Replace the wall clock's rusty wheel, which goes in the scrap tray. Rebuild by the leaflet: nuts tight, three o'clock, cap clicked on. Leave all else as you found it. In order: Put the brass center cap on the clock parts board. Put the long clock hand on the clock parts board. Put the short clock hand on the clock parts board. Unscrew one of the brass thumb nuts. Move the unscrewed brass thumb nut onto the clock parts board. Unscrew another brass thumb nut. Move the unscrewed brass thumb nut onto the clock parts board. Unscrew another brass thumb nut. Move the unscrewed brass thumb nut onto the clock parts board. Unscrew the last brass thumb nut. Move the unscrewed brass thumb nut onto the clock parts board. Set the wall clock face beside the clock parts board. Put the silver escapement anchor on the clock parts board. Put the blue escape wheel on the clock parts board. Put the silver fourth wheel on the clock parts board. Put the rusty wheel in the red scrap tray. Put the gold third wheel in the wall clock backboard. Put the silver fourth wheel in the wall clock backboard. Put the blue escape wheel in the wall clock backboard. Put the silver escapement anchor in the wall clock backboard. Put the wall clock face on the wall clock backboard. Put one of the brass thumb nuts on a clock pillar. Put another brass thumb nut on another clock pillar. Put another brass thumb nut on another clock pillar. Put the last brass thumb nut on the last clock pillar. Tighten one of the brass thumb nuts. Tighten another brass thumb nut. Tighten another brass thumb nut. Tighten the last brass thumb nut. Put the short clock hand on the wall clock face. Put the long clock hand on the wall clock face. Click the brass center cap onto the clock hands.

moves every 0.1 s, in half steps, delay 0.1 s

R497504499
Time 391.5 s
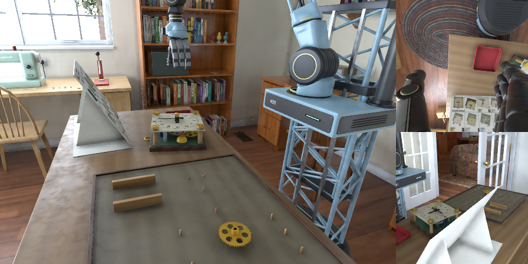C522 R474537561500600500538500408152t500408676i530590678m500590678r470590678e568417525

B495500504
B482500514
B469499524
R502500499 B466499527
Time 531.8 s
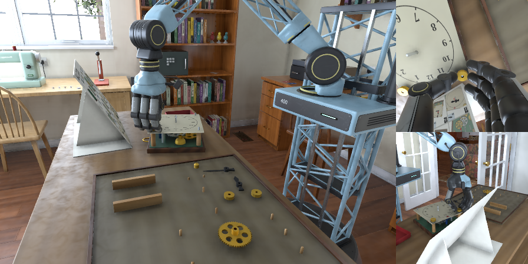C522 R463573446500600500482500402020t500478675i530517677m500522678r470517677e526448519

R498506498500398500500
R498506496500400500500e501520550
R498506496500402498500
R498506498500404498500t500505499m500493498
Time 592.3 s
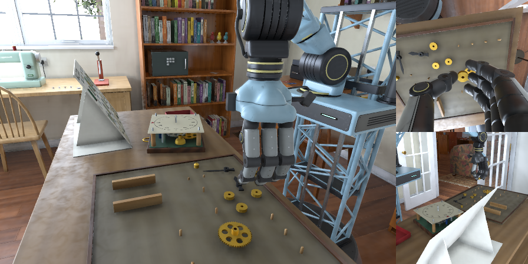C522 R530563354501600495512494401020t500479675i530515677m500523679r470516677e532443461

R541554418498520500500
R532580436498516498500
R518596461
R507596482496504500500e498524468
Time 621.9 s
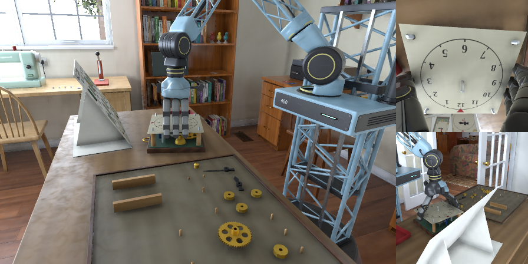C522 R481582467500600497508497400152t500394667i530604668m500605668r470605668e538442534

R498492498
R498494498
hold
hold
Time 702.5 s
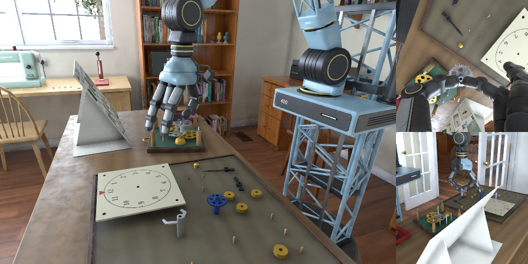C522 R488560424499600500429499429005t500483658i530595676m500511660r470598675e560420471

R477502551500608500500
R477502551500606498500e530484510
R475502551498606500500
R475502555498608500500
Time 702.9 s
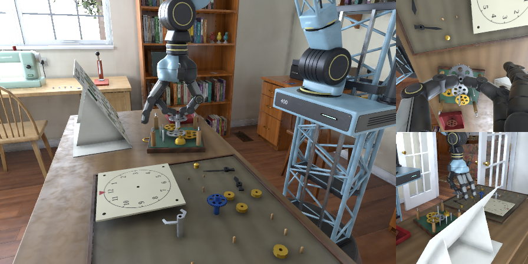C522 R484560434499600499400499497005t500483658i530595676m500511660r470598675e562420470

R477504551500608500500
R475504551500606498500
R475502551498606500500
R475502553498606500500
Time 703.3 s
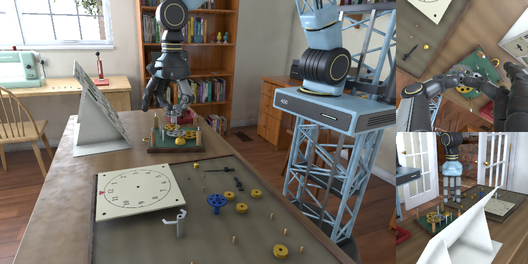C522 R479560445499600499425500567005t500483658i530595676m500511660r470598675e562420469

R477502551500608500500
R475504551500608498500
R477502551500608500500
R477502553498606500500
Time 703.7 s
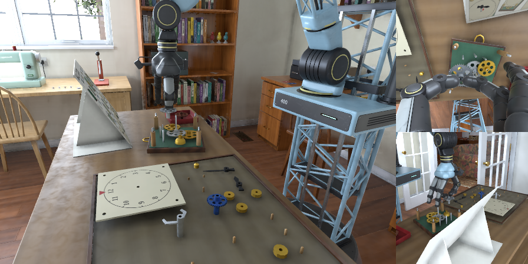C522 R475560457499600498502502600005t500483658i530595676m500511660r470598675e561421466

R477504551498606500500
R475510553498606498500
R475522549500602498500
R477544547500596500500
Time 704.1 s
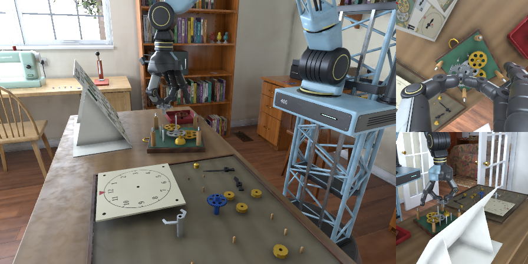C522 R471561466498600498562503578005t500483658i530595676m500511660r470598675e559422463

R482558533500572500500e484510493
R489558519500538500500
R496540508500512500500
R498520500
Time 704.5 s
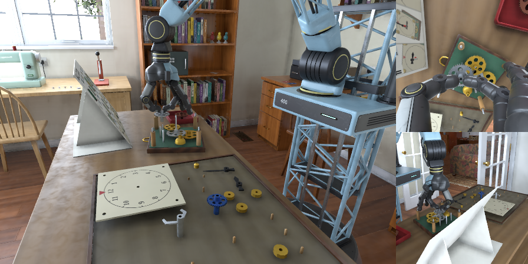C522 R468571472498600498589502546005t500483658i530595676m500511660r470598675e552428459

hold
hold
hold
R498508498
R498512500
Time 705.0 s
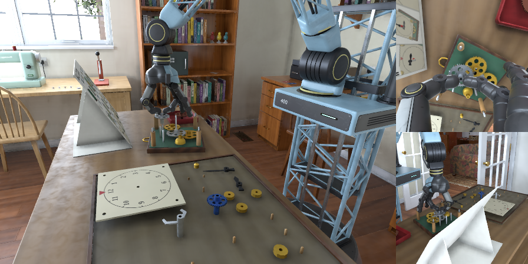C522 R468572472498600498589503546005t500483658i530595676m500511660r470598675e551429459

R498514500500502500500
R498512500
R498508500
hold
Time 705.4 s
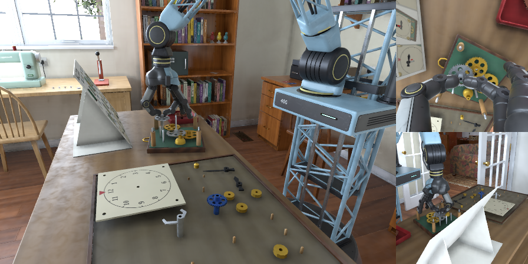C522 R468574472498600498589503545005t500483658i530595676m500511660r470598675e550429459

hold
hold
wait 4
R496512502
R496522502498500500500
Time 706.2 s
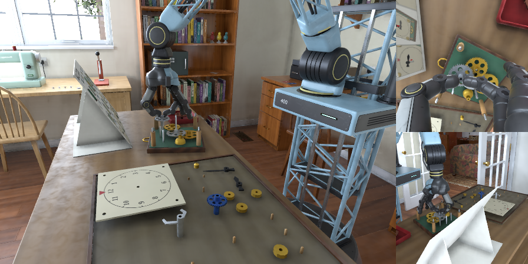C522 R468575472498600498589503545005t500483658i530595676m500511660r470598675e550429459

R496532500
R498534500
R498534498
R498530500t500504497m500494497
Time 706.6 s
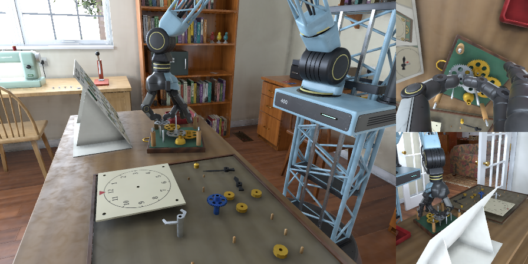C522 R468579473498600497589503545005t500483658i530595676m500511660r470598675e547432459

R498518500t500501499m500498499
Rt500499500m500501500
hold
Rt500498500
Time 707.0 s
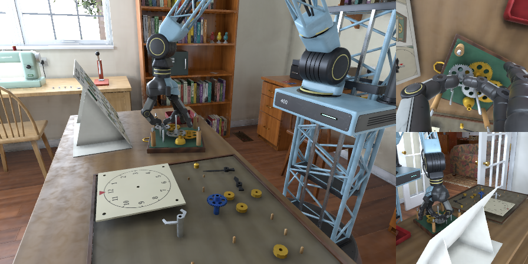C522 R468583472498600497589503545005t500482658i530595676m500511661r470598675e545433458

Rm500502500
Rt500496500i500514493m500506500r500513492
Rt500493500i500520489m500509500r500519488
Ri500517490m500508500r500519487
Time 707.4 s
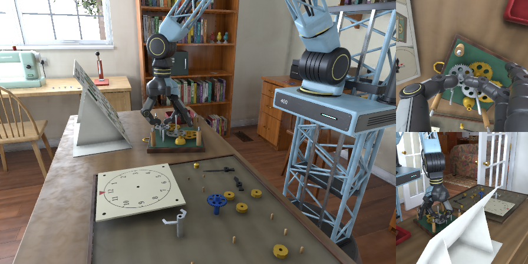C522 R468583473498600497589503545014t500479658i530606671m500517660r470608670e545433458

Rt500497500i500515489r500514490
Ri500512491r500509492
Rr500506495
Ri500505496r500504497
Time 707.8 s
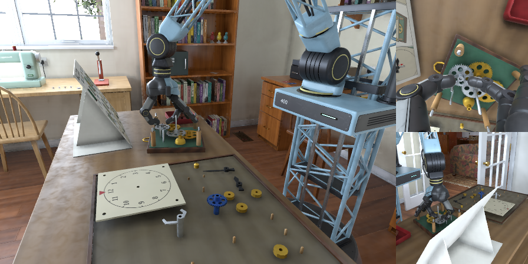C522 R468583473498600497589503545022t500476658i530622659m500521661r470621660e545433458

hold
hold
R498486500i500502498
R498464498500498498500i500503497r500502498
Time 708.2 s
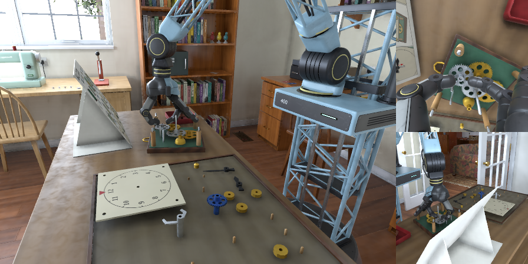C522 R468583473498600497589503545022t500476658i530622659m500522661r470623659e545433458

R500434494500490500500
R503418484500476500500
R510424467502446500500
R517446453502416500500
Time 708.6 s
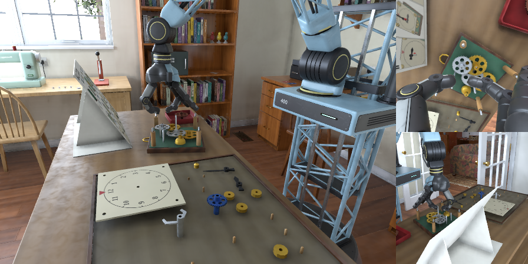C522 R469567470498600497580504560022t500476658i530622659m500522661r470623659e555426461

R519472441502400500500
R521488441502396502500
R521498439502396502500
R521504439502396502500i500504496
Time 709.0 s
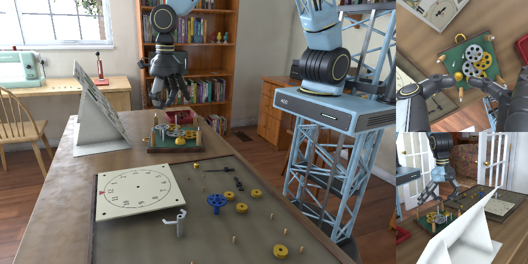C522 R473563460498600498529503596022t500476658i530622659m500522661r470623659e559422464

R521504439502396500500
R521502439502396500500
R521502439500396500500
R521504439500396502500
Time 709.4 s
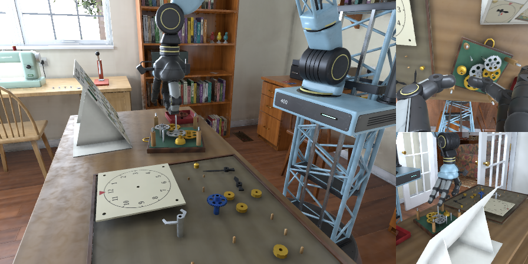C522 R478563447499600498457501590022t500476658i530622659m500522661r470623659e561421466

R519504441500398502500
R521502439502398500500
R521502439502396500500
R521504441500396500500
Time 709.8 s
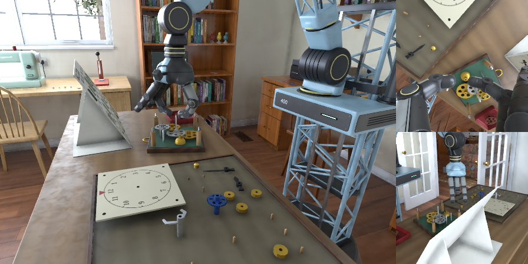C522 R483563435499600499408499539022t500476658i530622659m500522661r470623659e561420467

R521504441500396500500
R521502439500396500500
R521502439500396500500e513490521
R521504439500398500500e511490521
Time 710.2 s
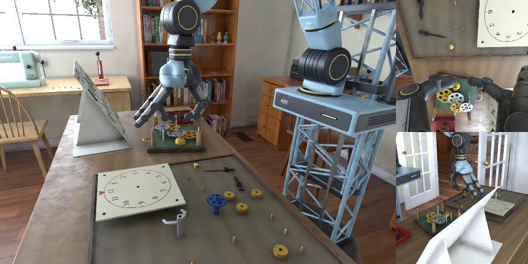C522 R488563423499600499406498466022t500476658i530622659m500522661r470623659e560421468

R519504441502398502500e509492517
R521504439502396502500e509492513
R521502439500396500500
R521504441500396498500
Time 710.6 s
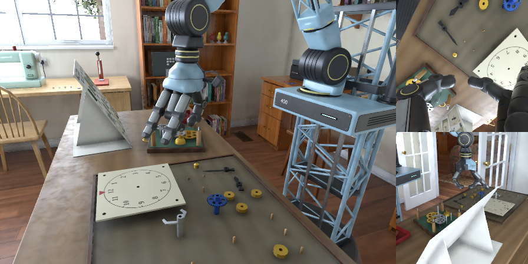C522 R493563411498600499453499412022t500476658i530622659m500522661r470623659e557422469

R519504441500396500500
R521504439500396500500
R521502439500398500500
R521504439500398500500
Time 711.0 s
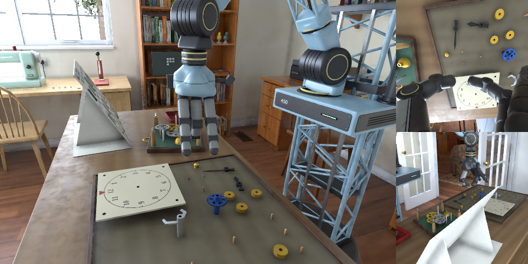C522 R498563398499600499532500405022t500476658i530622659m500522661r470623659e551426470

R521504439500396500500
R521504439500396500500
R519502439500396500500
R521502439500396500500
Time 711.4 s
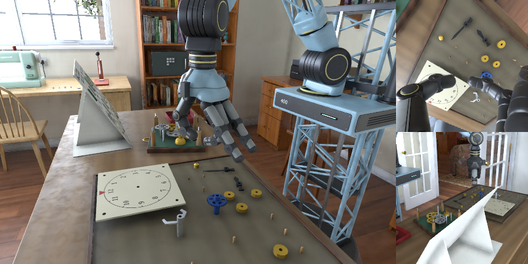C522 R502563388499600499583500444022t500476658i530622659m500522661r470623659e546429469

R523504439500396500500
R521504439500398500500
R519508439500398500500
R519512441500398500500
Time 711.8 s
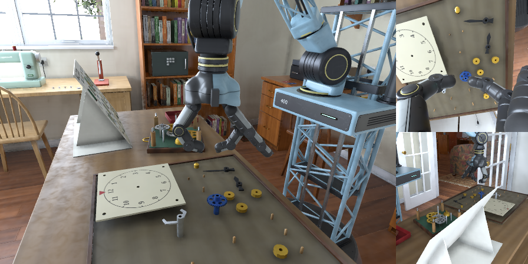C522 R508563376500600500599500513022t500476658i530622659m500522661r470623659e538435468

R519534445500406500500
R517554453500422500500
R510560470500454500500
R503550488498482500500
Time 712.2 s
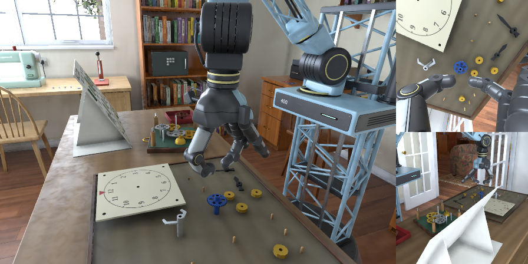C522 R511570366500600501573500568022t500476658i530622659m500522661r470623659e529445463

R498530498
hold
hold
hold
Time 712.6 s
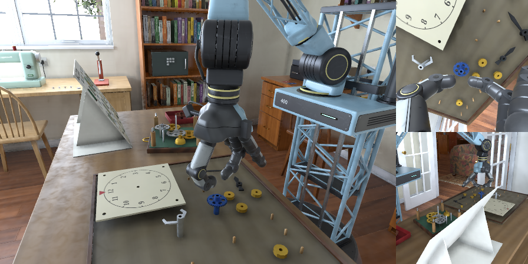C522 R512575365500600500571500570022t500476658i530622659m500522661r470623659e526449461

hold
R498516498
R500530498
R500538498
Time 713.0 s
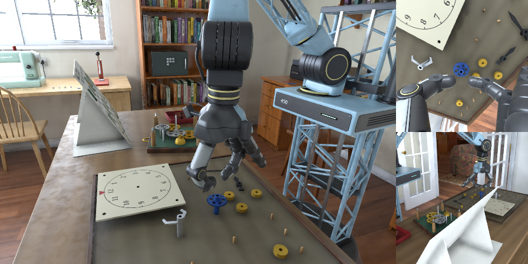C522 R512576365500600500571500570022t500476658i530622659m500522661r470623659e526449461

R498538498
R498534498e502498502
R498532498
R496520498
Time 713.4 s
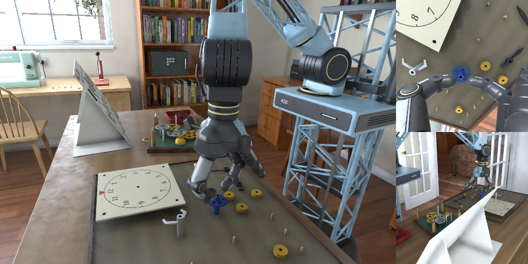C522 R512583365500600500571500570022t500476658i530622659m500522661r470623659e524452459

hold
hold
Rt500502500i500503498m500498500r500502498
Rt500505500m500494500
hold
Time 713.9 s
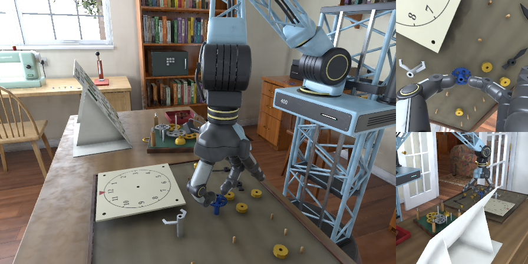C522 R512585365500600500571501570022t500476658i530623659m500521661r470623659e523454459

Rt500505500m500494500
Rt500504500m500494500
Rm500494500
Rt500504499m500494499
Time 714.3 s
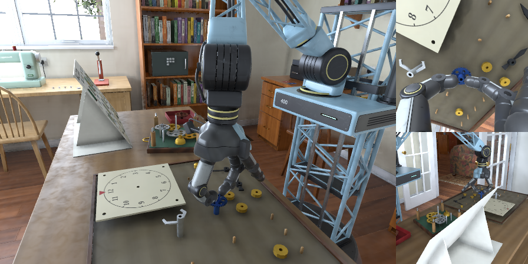C522 R512585365500600500571501570010t500481658i530625657m500514661r470622659e523454459

Rt500500499m500499499
R498504500t500501498i500498502m500496497r500502498
Rt500502498i500494505m500495497r500499501
Ri500493506r500497503
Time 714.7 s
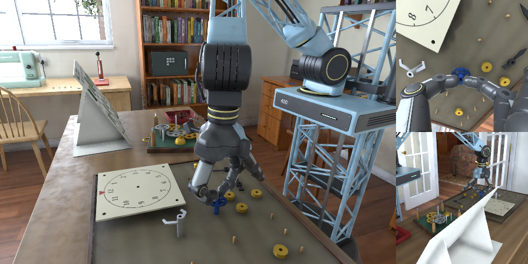C522 R512585365500600500571501570006t500482658i530624658m500511660r470622660e523454459

Rt500503499i500492506m500495498r500495504
R498502498t500504498i500492506m500494497r500494505
R498492498i500492506m500493497r500494505
R498480498t500505498i500492505r500493505
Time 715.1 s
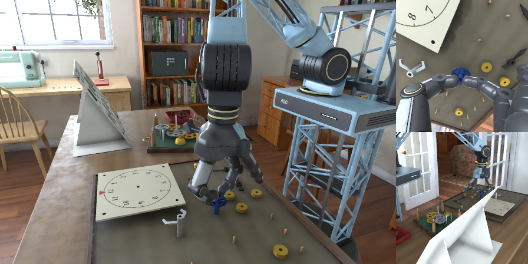C522 R512585365500600500571501570005t500482658i530614665m500511660r470616664e523454459

R498472500i500492505m500492496
R498474500t500506497i500492505r500495503
R498484498i500492505r500495503
Ri500492505r500494504
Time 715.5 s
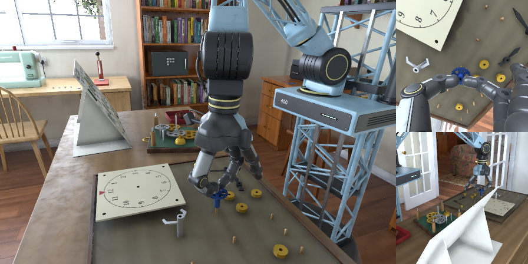C522 R512579365499600500571501570005t500482658i530605671m500511660r470609669e525451460

Ri500493504r500494504
hold
Rr500498501
R496492500
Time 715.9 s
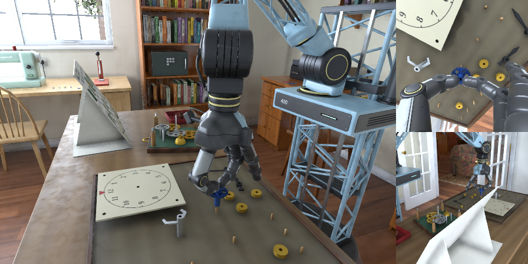C522 R512579365499600500571501570005t500482658i530598675m500511660r470603673e525451460

R496474502500502500500
R493450510500518500500
R487426521500542500500i500499500r500499500
R480422537500570500500
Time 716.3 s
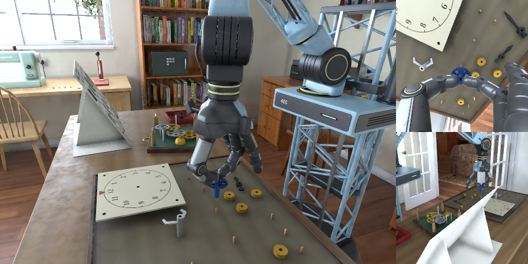C522 R511569367499600500580501560005t500482658i530597676m500511660r470602673e529445464

R475436549500590498500i500499500r500498501
R473462557500602498500i500498500r500496502
R471478558500608498500
R471490558502608500500
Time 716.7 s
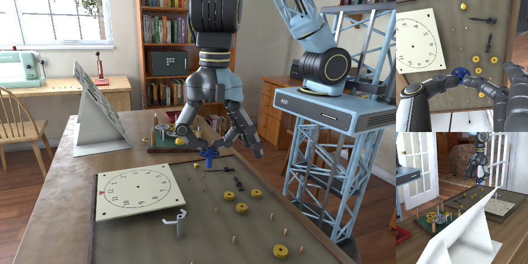C522 R507560376499600499600501506005t500482658i530595676m500511660r470600675e538436468

R471496558502606500500
R471502556500606500500
R471502558500606500500r500498500
R473502559500608500500
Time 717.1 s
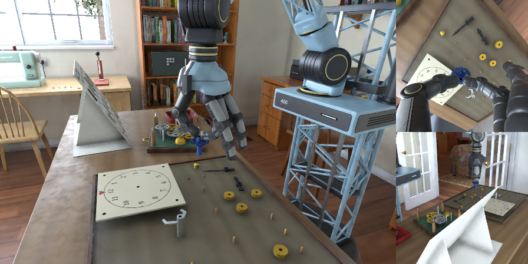C522 R501559388499600499577500436005t500482658i530594676m500511660r470598675e547429469

R471502556500608500500
R471502558500608498500r500499501
R471500560500606500500
R471502558500606500500
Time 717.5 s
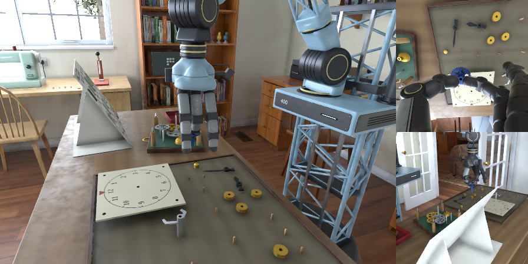C522 R496559400499600499511499401005t500482658i530594676m500511660r470596676e553424469

R473502559500606500500
R471502558500606500500
R471504558500606500500e539476514
R471502556500608500500
